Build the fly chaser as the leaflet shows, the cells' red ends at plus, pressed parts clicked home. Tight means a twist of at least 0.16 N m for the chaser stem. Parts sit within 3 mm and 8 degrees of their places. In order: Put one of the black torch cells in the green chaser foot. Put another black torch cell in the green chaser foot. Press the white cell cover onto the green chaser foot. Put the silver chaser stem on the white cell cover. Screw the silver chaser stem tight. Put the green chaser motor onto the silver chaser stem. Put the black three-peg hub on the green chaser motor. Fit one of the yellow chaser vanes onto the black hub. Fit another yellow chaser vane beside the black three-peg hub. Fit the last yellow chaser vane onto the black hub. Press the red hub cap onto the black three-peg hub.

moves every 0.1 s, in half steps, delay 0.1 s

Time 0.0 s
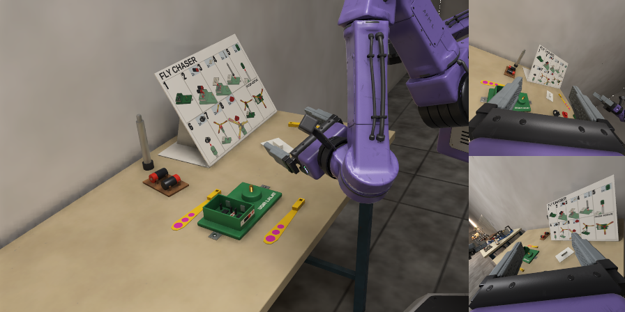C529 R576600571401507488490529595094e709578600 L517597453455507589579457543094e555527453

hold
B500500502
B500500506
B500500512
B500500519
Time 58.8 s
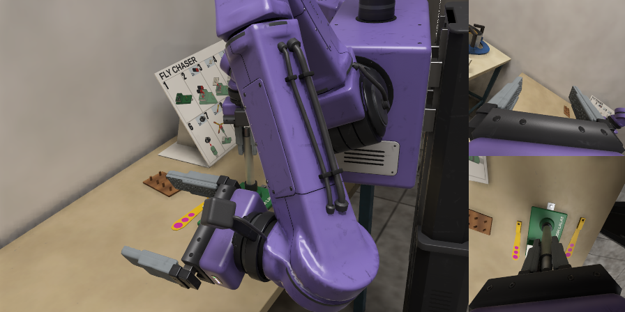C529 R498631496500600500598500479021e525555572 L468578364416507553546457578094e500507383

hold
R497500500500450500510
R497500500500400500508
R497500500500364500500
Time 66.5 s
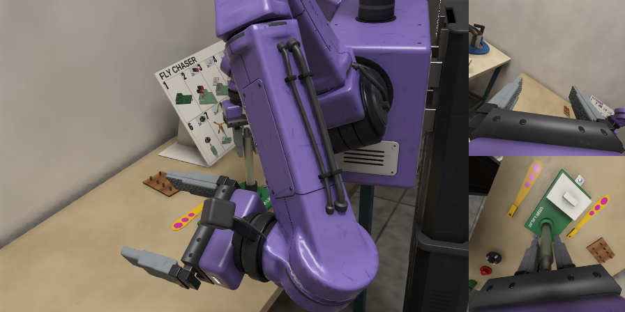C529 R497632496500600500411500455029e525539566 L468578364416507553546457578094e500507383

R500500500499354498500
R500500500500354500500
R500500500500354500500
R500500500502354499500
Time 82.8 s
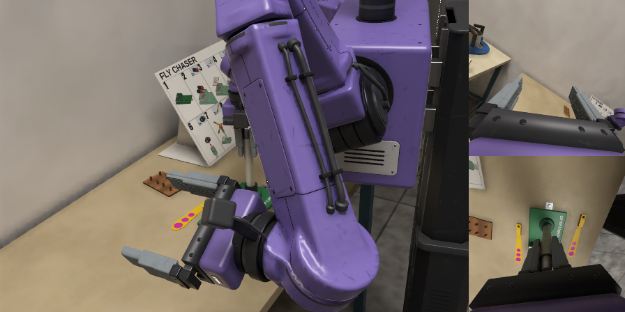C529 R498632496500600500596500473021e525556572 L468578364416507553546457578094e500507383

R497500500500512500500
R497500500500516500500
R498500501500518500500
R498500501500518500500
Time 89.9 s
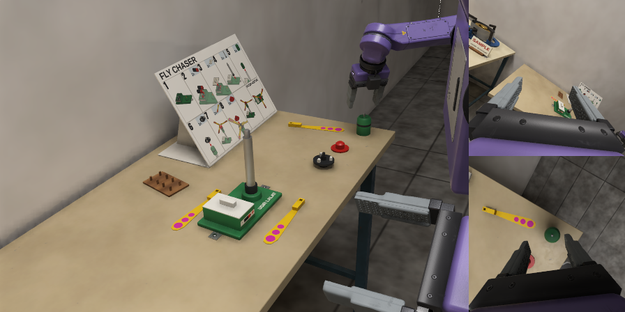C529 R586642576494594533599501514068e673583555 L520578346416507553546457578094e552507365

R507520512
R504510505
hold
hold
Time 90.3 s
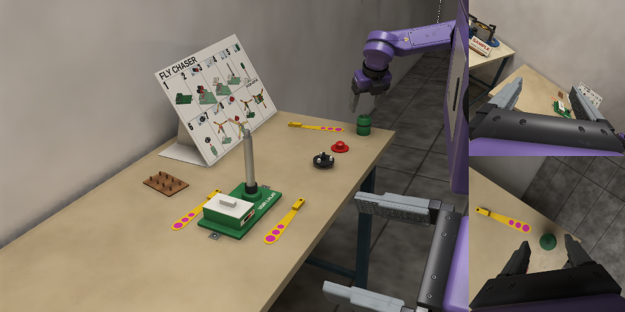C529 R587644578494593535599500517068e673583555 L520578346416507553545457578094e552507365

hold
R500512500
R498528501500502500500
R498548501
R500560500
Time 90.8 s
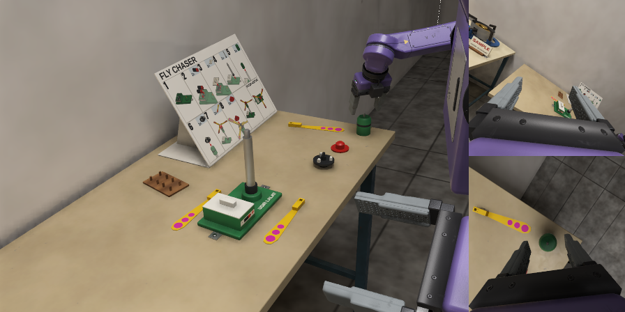C529 R587648578494593535599500516068e672583555 L520578345416507553545457578094e552507365

R502564499
R502558499
R502546499
R500532500
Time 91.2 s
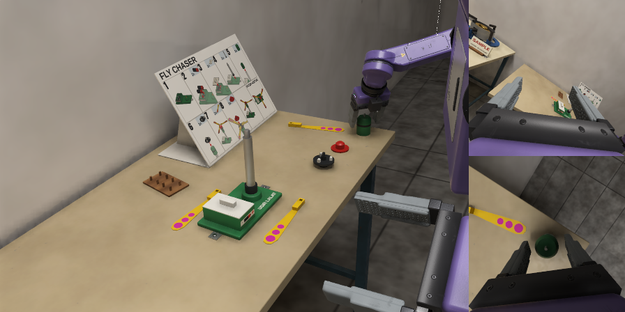C529 R587659578495593535599500516068e670584557 L520578346416507553545457578094e552507365

R500518500
hold
hold
R500500500500500500460
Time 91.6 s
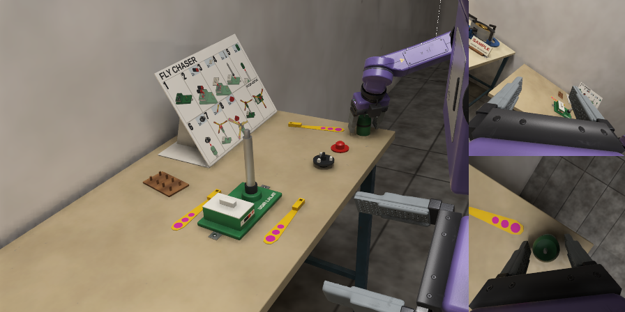C529 R587661578494593535599500516068e670584557 L520578346416507553545457578094e552507365

R500500500500500500460
R500500500500500500460
R500500500500500500490
R500500500500500500490
R500500500500500500490
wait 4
R496486495500496500500
R486470486500494500500
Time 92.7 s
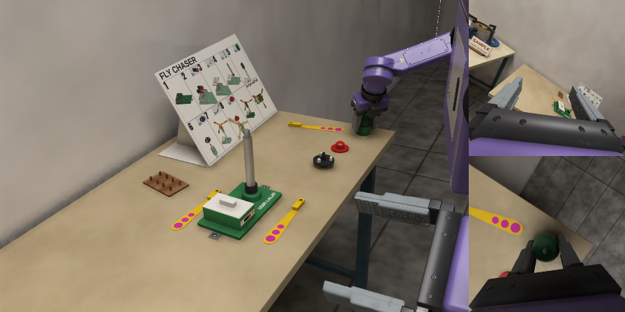C529 R587661578494593535599500516045e670584557 L520578346416507553545457578094e552507364

R463454468500486500500
R439444446500478500500
R418438427499470498500
R408436415497464500500
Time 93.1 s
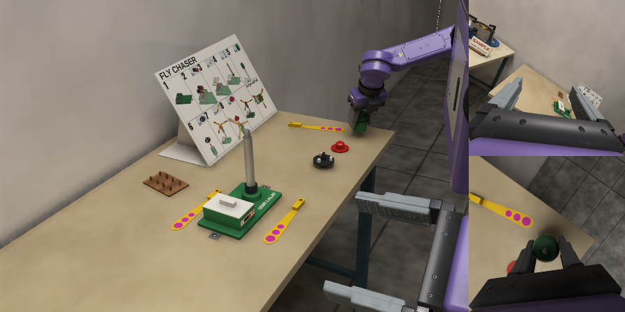C529 R581655573492593535597500523045e667583560 L520578346416507553546457578094e552507365

R401434410497462500500
R402436407496460501500
R402436405497458503500
R402436402497456503500
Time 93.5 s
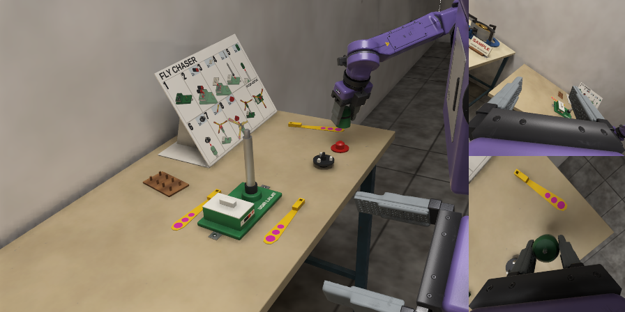C529 R563642556484594530588500547045e645572572 L520578346416507553545457578094e552507365

R402434402497456503500
R405430402496456501500
R408426402496454501500
R409422401497452503500e398440484
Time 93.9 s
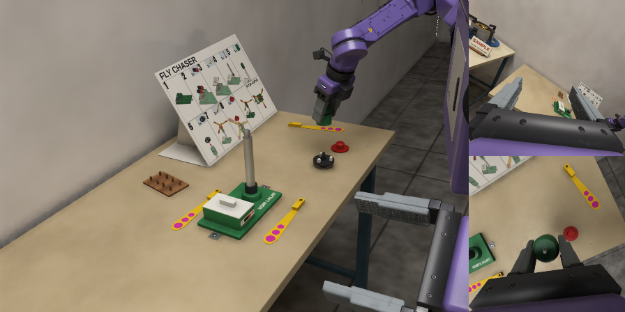C529 R548632541477594525575501566045e628561574 L520578346416507553545457578094e552507365

R411422403497452503500
R411424403497452503500
R405428402500450503500
R404434401500450503500
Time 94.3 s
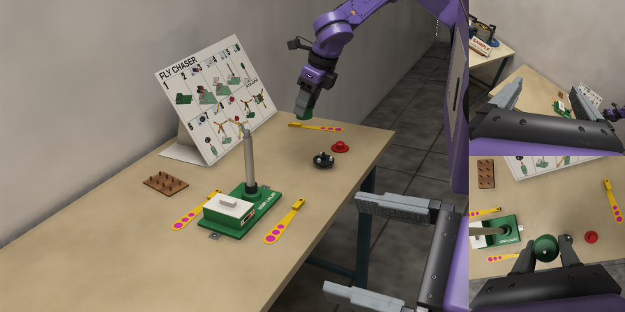C529 R532619524471594516553502585045e609550570 L520578346416507553545457578094e552507365

R404446403500450503500
R407458408500452503500
R418474420501458502500
R432486434503466503500
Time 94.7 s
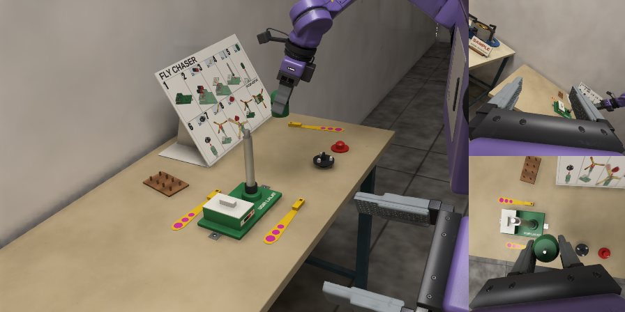C529 R516609507467594508525501597045e593543561 L520579345416507553545457578094e552507365

R450498453500476503500
R466504469500482503500
R480504483
hold
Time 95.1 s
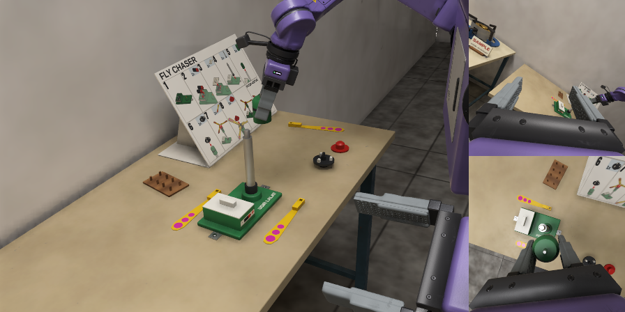C529 R506608497465594503508500600045e583543554 L520579345416507553545457578094e552507365

R497500500
hold
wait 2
R487502500
R474506501
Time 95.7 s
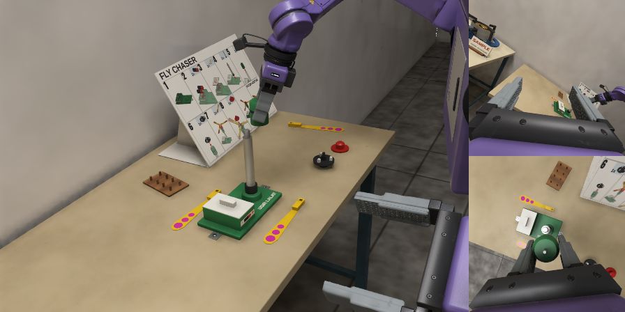C529 R505608496465594502507500600045e582543554 L520578346416507553545457578094e552507364

R464510501
R462514501
R470516502
R483516501
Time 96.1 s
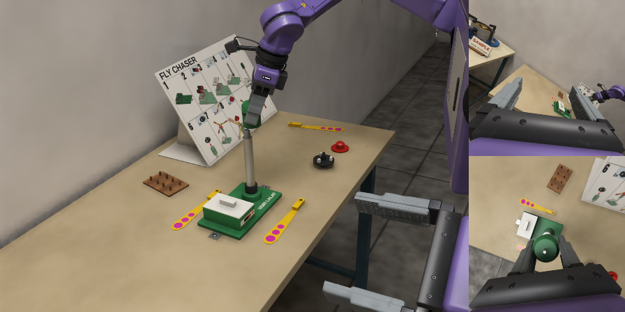C529 R499610496465594502507500600045e578545551 L520579345416507553545457578094e552507365

R493514501
R499512498
R500510500
R500508500
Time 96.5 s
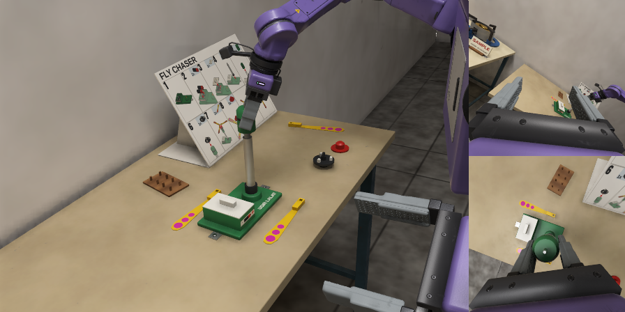C529 R497613496465594502507500600045e577546551 L520578346416507553545457578094e552507365

R500506500
hold
hold
hold
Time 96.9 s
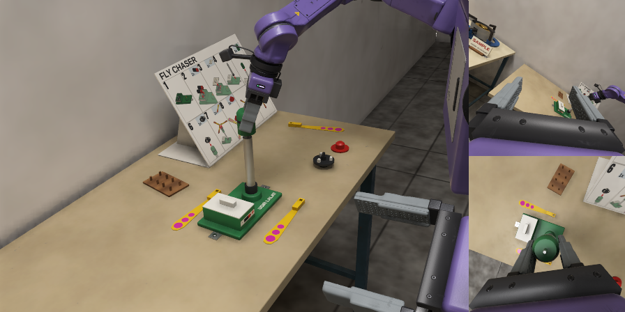C529 R497614496465594502507500600045e577546551 L520578346416507553545457578094e552507364

R500504500
R500508500
R500512500
R500512500
R500512500
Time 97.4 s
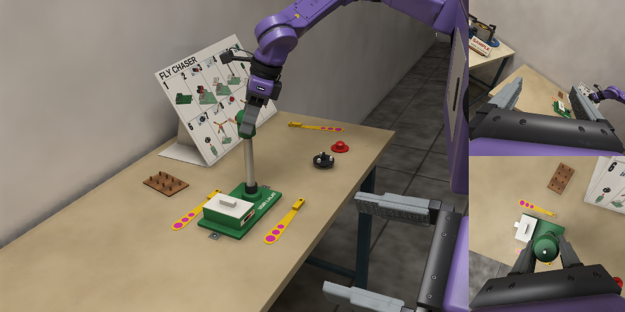C529 R497616496465594502507500600045e577547551 L520578346416507553545457578094e552507364

R500512500
R501512502
R501514502
R501518502
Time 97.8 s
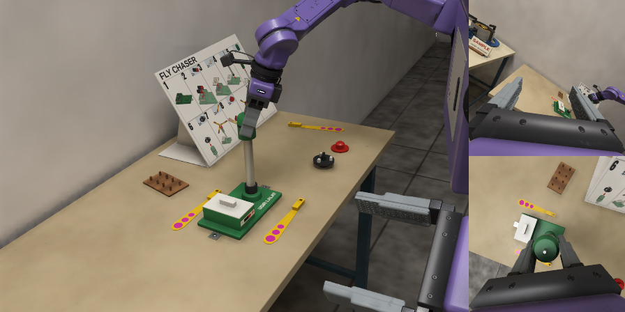C529 R497617496464593502506500600045e577548551 L520578345416507553546457578094e552507364

R501522502
R501526502
R501530502
R501530502
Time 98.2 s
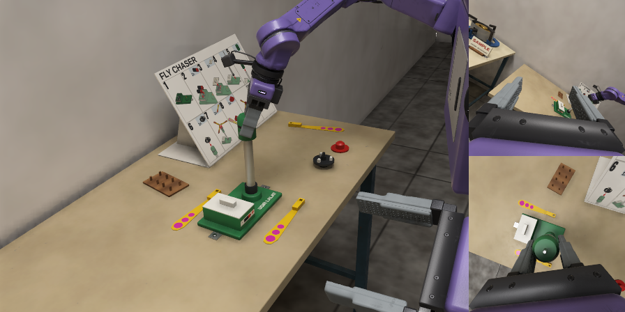C529 R497617496463593502506500600045e577548551 L521578345416507553546457578094e552507364

R501528502
R501524502
R501518502
R501512502
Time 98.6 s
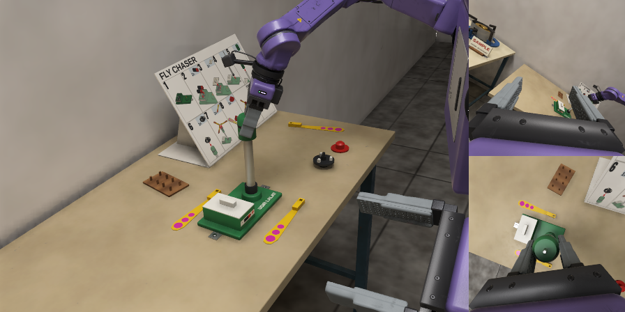C529 R497617496463593502506500600045e577548551 L521579345416507553546457578094e552507364

R501506502
R501500502
R501496502
hold
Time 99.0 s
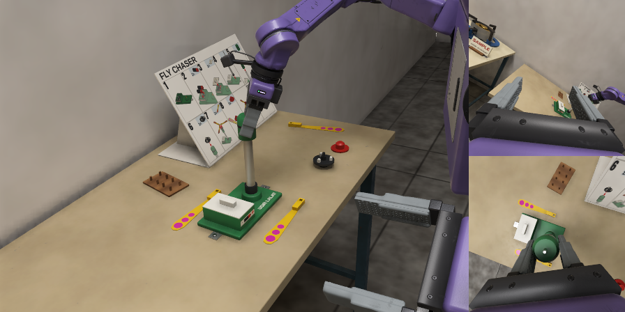C529 R497617496464593502506500600045e577548551 L520579345416507553545457578094e552507365

R500494500
hold
hold
R500498500500500500515
R500500500
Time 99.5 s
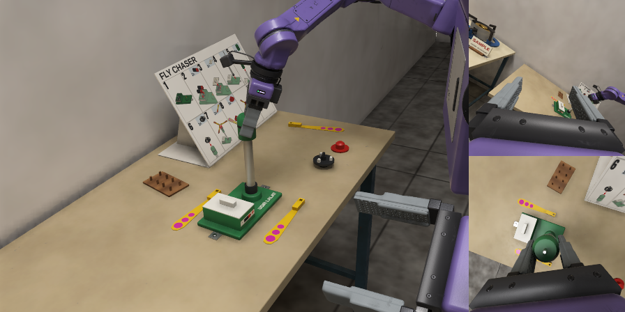C529 R497616496464593502506500600060e577547551 L520578346416507553545457578094e552507365

R503504500500500500500
hold
hold
hold
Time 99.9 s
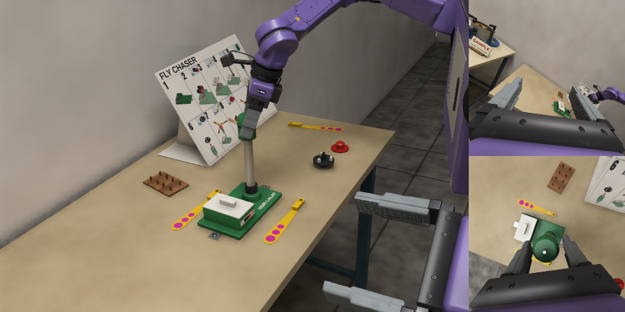C529 R497617496464593502506500600060e577547551 L520578346416507553545457578094e552507365

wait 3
R500482500
R500462500
R500440500
R504430502
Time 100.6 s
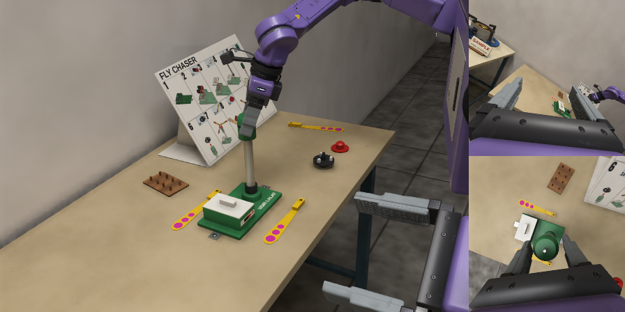C529 R497613496464593502506500600060e578545551 L520578346416507553545457578094e552507365

R526430509500498500500
R555442522500496500506
R589472541500492500500
R613508557500492500505
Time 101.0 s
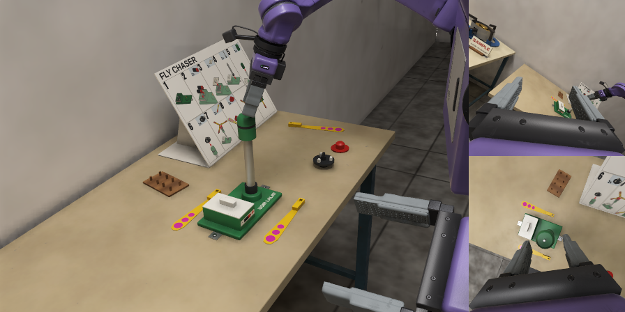C529 R503602498464593502505500600066e586541556 L520579345416507553545457578094e552507364

R616550567500490500500
R606582570500490500505
R590604570500488500500
R582616570500488500504
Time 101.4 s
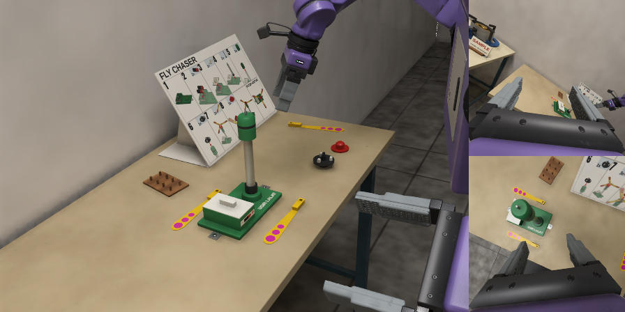C529 R522610510463593499499500600076e605549568 L520578346416507553546457578094e552507364

R578620568500488500500
R578618568500486500500
R576614566500486500500
R575606562500486503500
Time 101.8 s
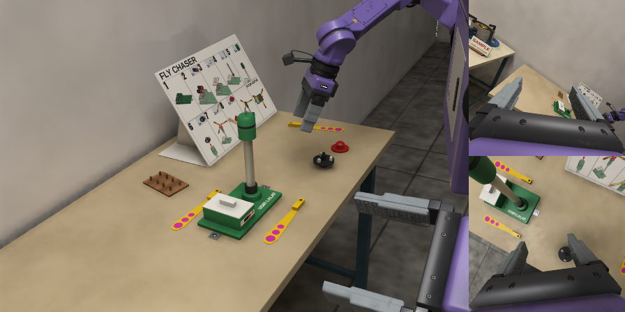C529 R536631522463593496491500600080e624562574 L520578346416507553546457578094e552507364

R568592553500490503500
R556576542501492502500
R537558529500494500500
R521542516500496500500
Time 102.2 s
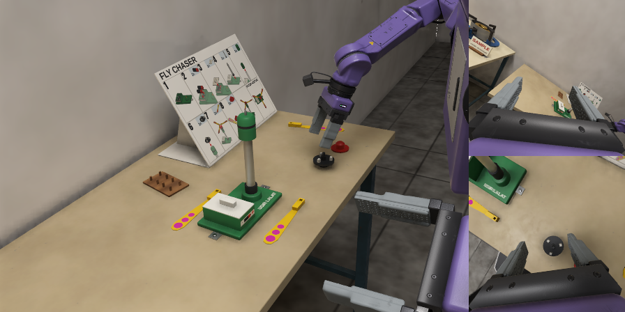C529 R547647531461592493484500599080e639570573 L520578346416507553546457578094e552507364

R509524508
R504510502
hold
hold
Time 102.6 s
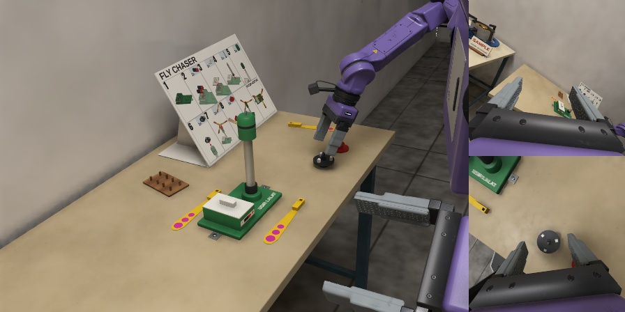C529 R549651533462592493483500598080e640571573 L520578346416507553545457578094e552507365

R500500500
R498502501
R496516501502498499500
R496532501
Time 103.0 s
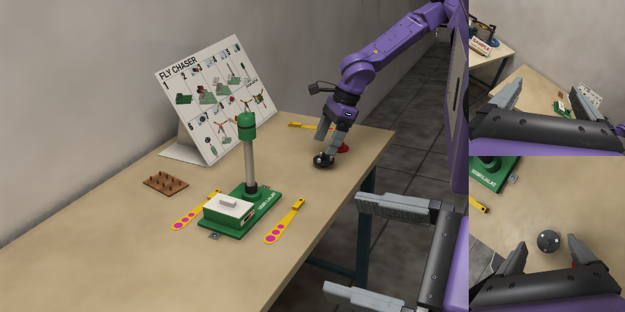C529 R549652533462592493483500598080e639571573 L520578346416507553545457578094e552507365

R496548498
R497554500501498502500
R500548500
R501536502
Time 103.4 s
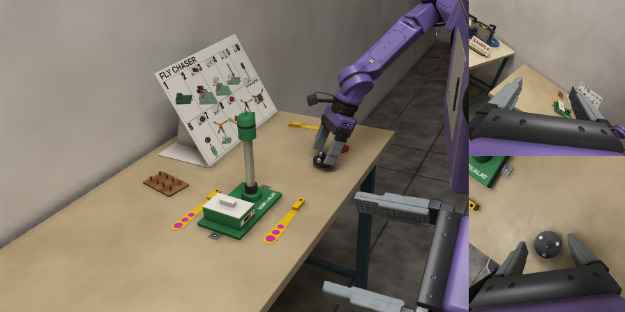C529 R548661533462592493481499598080e633570574 L520578346416507553545457578094e552507365

R502520499
hold
hold
R500500500500500500460
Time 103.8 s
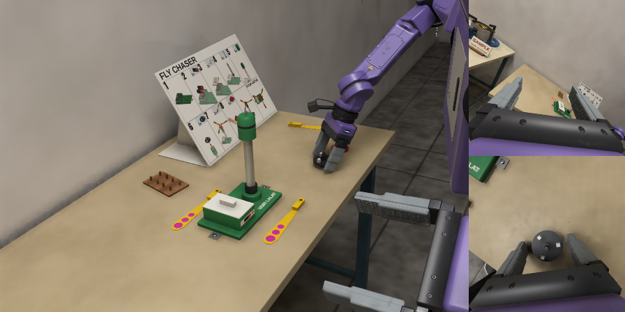C529 R548663533462592493481499598080e631570574 L520578346416507553545457578094e552507365

R500500500500500500460
R500500500500500500460
R500500500500500500490
R500500500500500500490
R500500500500500500490
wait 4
R497482500
R493462495500502500500
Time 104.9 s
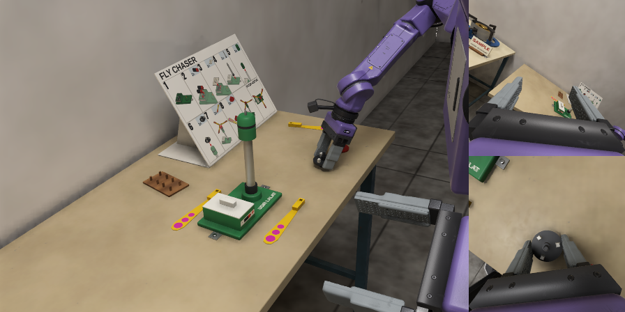C529 R548663533462592493481499598056e631570574 L520578346416507553545457578094e552507364

R480432483500504500500
R469408469500506500500
R454390455500506500500e462474501
R445380447499506498500
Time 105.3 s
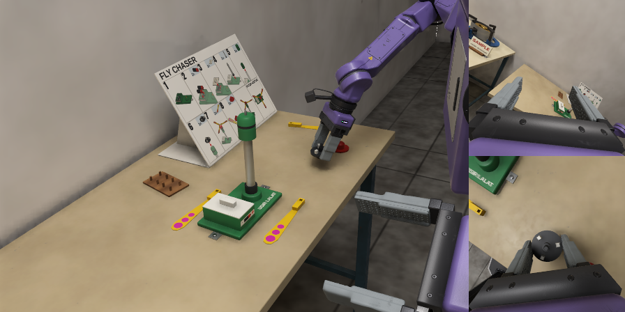C529 R544651529461592494484499599056e630567574 L520578346416507553546457578094e552507365

R443376444499508498500
R444372442500510500500
R445372444500512500500
R445370444500512500500
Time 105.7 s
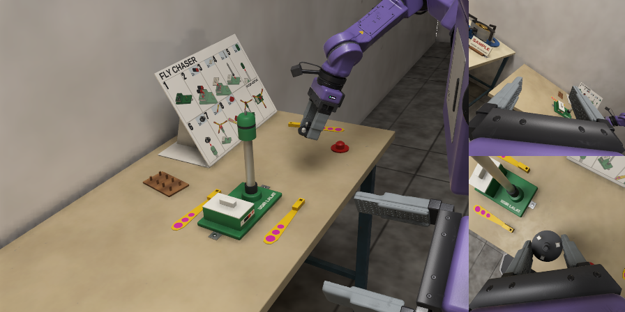C529 R534629520461592496489499599056e618557573 L520578346416507553545457578094e552507365

R440374444500512500500
R434380440500512500500
R425398435498514501500
R418420430498514501500
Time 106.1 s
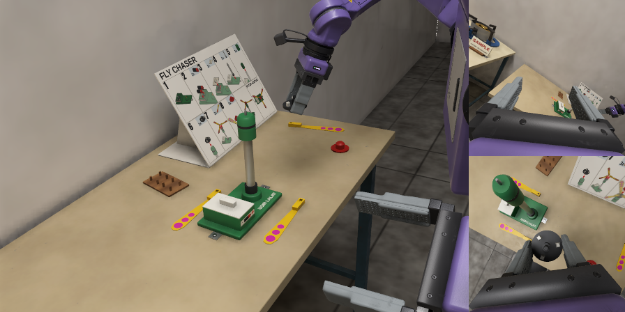C529 R525609511462592499496499600056e607547568 L520578346416507553545457578094e552507365

R421448433498512501500
R430470441498510501500
R448490457498508501500
R464500473
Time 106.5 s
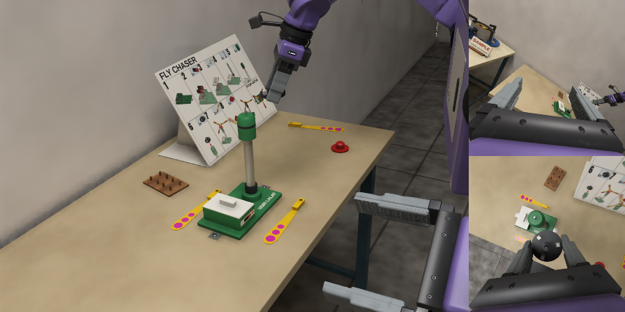C529 R510598498462592502505500600056e589538556 L520579345416507553545457578094e552507365

R481504487
hold
hold
hold
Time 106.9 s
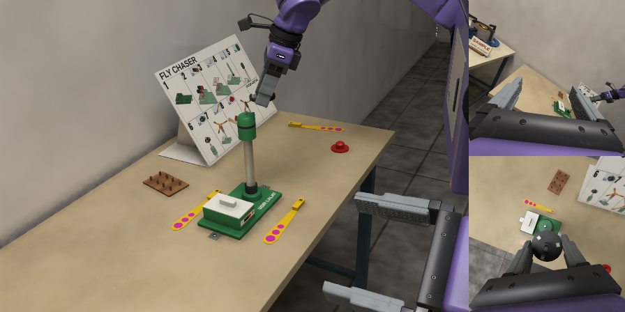C529 R507598496461592502506500600056e586538554 L520578346416507553545457578094e552507365

R486504502
R471508503
R459510503
R456510503
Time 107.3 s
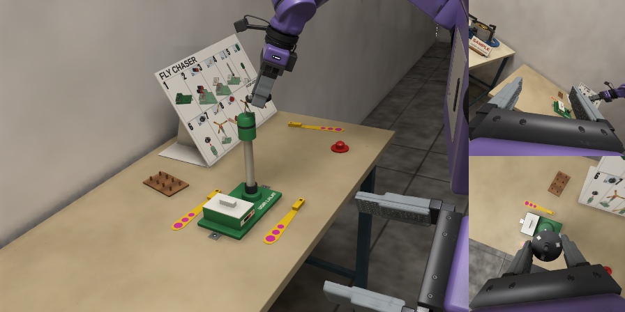C529 R503599496462592502506500600056e584539553 L520578345416507553545457578094e552507365

R463512502
R471514503
R483514501
R493514501
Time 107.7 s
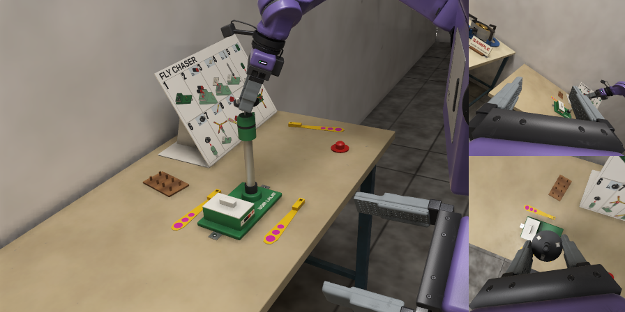C529 R497601496462592502506500600056e581540551 L520579345416507553545457578094e552507365

R500512500
R501512502
hold
R500504500
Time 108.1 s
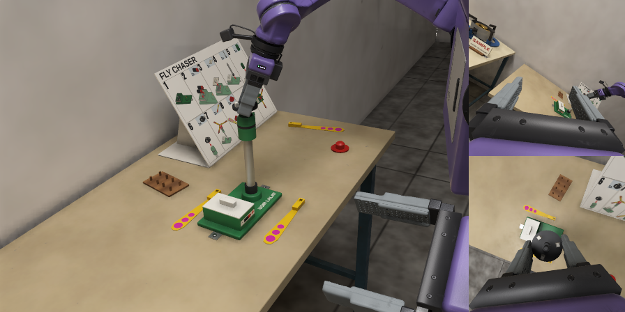C529 R497603496461592502506500600056e580541551 L520578346416507553545457578094e552507365

hold
hold
R500504500
R500506500
R500510500
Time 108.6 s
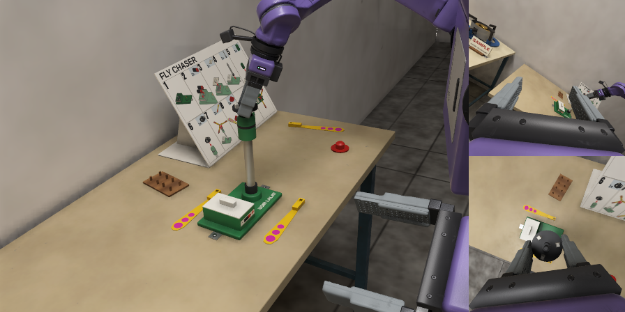C529 R497604496461592502506500600056e580541551 L520578345416507553545457578094e552507365

R500510500
R500512500
R500516500
R500520500
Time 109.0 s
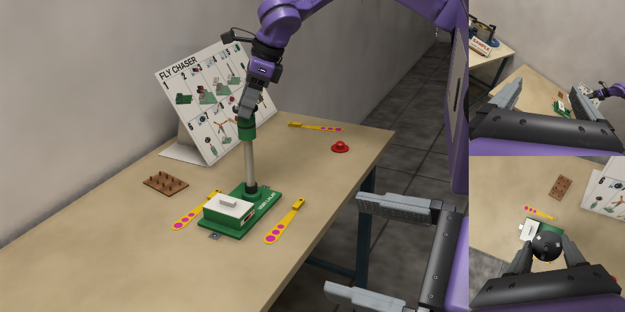C529 R497604496461592502506500600056e580541551 L521578345416507553546457578094e552507365

R500524500
R500526500
R500530500
hold
